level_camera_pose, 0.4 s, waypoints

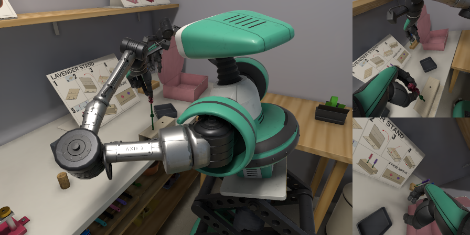R -104 324 1067, 11 99 9, -70 2 71, 35, tips 15 21 124, 24 72 125, 6 72 125, -10 40 66, -21 39 59. L -106 327 783, 23 97 9, 39 -1 -92, 8, tips 15 -33 124, 24 -57 125, 6 -55 125, -10 -42 60, -22 -40 55. Base. Camera 556, -1 49 87, 100 2 0
R474581517511599509430502571035t500500500i500500500m500500500r500500500l500500500 L474582446523597509539499408008t500500500i500500500m500500500r500500500l500500500 B500500500

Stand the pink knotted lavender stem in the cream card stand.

R474581517511599509430502571036 L474590446523597509539499408000t501495499i499504499m500501500r500501501
